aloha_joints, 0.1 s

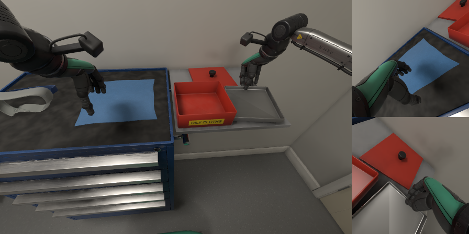R joints 91 57 -75 82 -104 78 -156, 588 -333 996, -24 0 -97, 97 -1 -24, 0, tips 16 41 124, 20 55 125, 4 53 125, -12 49 121, -28 51 109. L joints 73 58 -49 127 60 -95 55, 465 180 1059, 0 0 -100, -100 2 0, 78, tips 15 0 124, 21 -92 126, 4 -93 125, -12 -94 122, -28 -96 106. Torso joints 252. Base. Head -6 39. Camera 135 -9 1306, 70 -7 -71, -10 -100 1
[1.275, 1.014, -0.847, 2.223, 1.048, -1.657, 0.967, 0.81, 0.015, 0.000, 0.124, 0.021, -0.092, 0.126, 0.004, -0.093, 0.125, -0.012, -0.094, 0.122, -0.028, -0.096, 0.106, 1.585, 1.000, -1.313, 1.431, -1.819, 1.367, -2.715, 0.00, 0.016, 0.041, 0.124, 0.020, 0.055, 0.125, 0.004, 0.053, 0.125, -0.012, 0.049, 0.121, -0.028, 0.051, 0.109, 0.252, 0.000, 0.000, 0.000, -0.096, 0.679]

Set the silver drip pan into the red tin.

[1.274, 1.008, -0.837, 2.049, 1.054, -1.554, 0.781, 0.69, 0.015, -0.005, 0.124, 0.021, -0.093, 0.126, 0.004, -0.090, 0.125, -0.012, -0.088, 0.122, -0.027, -0.089, 0.109, 1.647, 0.979, -1.287, 1.405, -1.800, 1.447, -2.731, 0.00, 0.018, 0.069, 0.111, 0.020, 0.040, 0.118, 0.004, 0.046, 0.121, -0.012, 0.046, 0.120, -0.028, 0.051, 0.109, 0.252, 0.000, 0.000, 0.000, -0.096, 0.678]
